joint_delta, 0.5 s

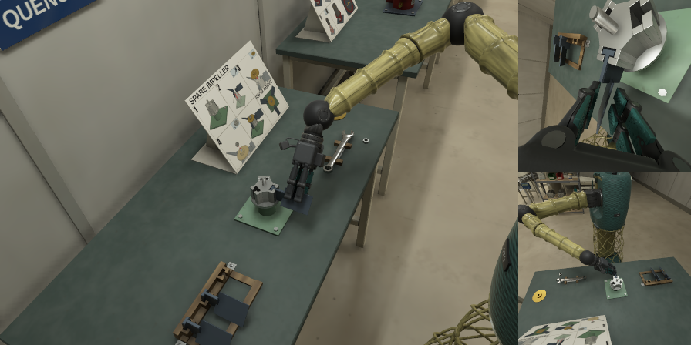R joints 97 64 66 114 123 40 35, 670 -190 104, 9 70 -71, -9 -71 -70, 26. Torso joints 689. Camera 427 544 949, 31 -65 -69, -93 -35 -8

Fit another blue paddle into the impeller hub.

R548514540511517562541500
